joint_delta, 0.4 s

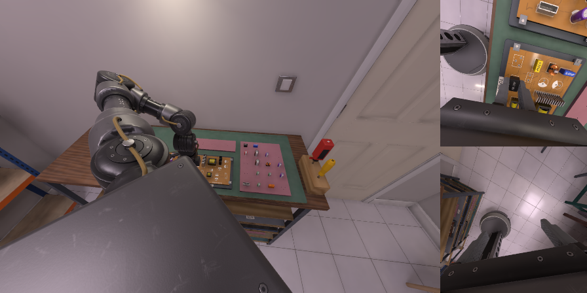R joints -25 136 24 109 -66 35 137, 450 -444 386, 0 0 -100, 0 -100 0, 110. L joints 81 90 -114 136 -65 -24 89, 227 469 76, 0 0 -100, 67 74 0, 19. Torso joints 838. Base. Head 54 47. Camera 96 65 684, 40 56 -73, 81 -59 0

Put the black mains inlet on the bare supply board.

R499501500500500500500500 L465556470461578488382481 B500500500 E499500
